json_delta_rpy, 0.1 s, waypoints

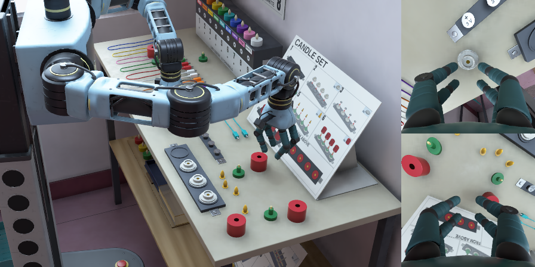R 575 -163 111, 0 0 -100, -63 77 0, 25, tips 19 -21 131, 19 21 131, -19 21 131, -19 -21 131. L 333 138 40, 0 0 -100, -41 -91 0, 34, tips 19 25 131, 19 -25 131, -19 -25 131, -19 25 131. Base. Camera 207 -1400 1015, 11 82 -56, 99 -14 0

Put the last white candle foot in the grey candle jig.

{"right": {"position": {"x": -0.1, "y": 0.3, "z": 0.1}, "thumb": {"thumb_x": 0.0, "thumb_y": 0.1, "thumb_z": -0.2}, "index": {"index_x": 0.0, "index_y": 0.5, "index_z": -0.2}, "middle": {"middle_x": 0.0, "middle_y": 0.4, "middle_z": 0.1}, "ring": {"ring_x": 0.0, "ring_y": -0.6, "ring_z": -0.2}}, "left": {"position": {"x": -0.6, "y": 0.4, "z": -15.0}, "rotation": {"roll": 0.3, "pitch": 0.1, "yaw": 0.3}, "thumb": {"thumb_x": 0.0, "thumb_y": -0.1, "thumb_z": 0.0}, "index": {"index_x": 0.0, "index_y": -0.2, "index_z": 0.0}, "middle": {"middle_x": 0.0, "middle_y": 0.1, "middle_z": 0.1}, "ring": {"ring_x": 0.0, "ring_y": 0.0, "ring_z": 0.1}}, "base": {"forward": 0.0, "left": -0.2, "turn_left": 0.0}}
